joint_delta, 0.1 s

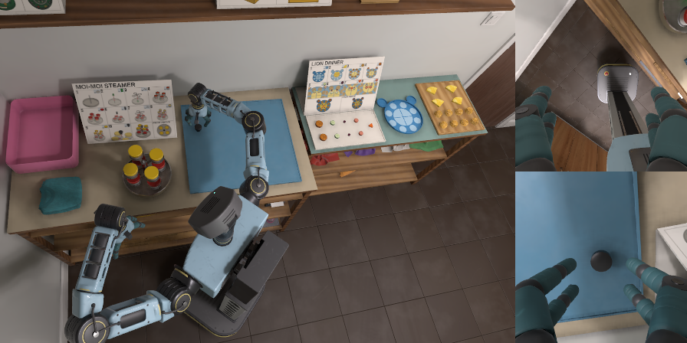R joints 103 61 -117 66 102 -79 -31, 526 -479 92, 0 0 -100, 84 55 0, 57, tips 18 -36 131, 19 37 131, -19 37 131, -19 -37 131. L joints 144 53 -104 119 -48 101 -24, 328 178 348, 0 0 -100, 0 -100 0, 112, tips 19 66 131, 19 -66 131, -19 -66 131, -19 66 131. Torso joints 657. Base. Camera -90 299 1607, 14 -43 -89, -83 -55 14

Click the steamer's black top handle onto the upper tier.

R455490501487502541496488t500507499i500489499m500489499r500511499 B500500500
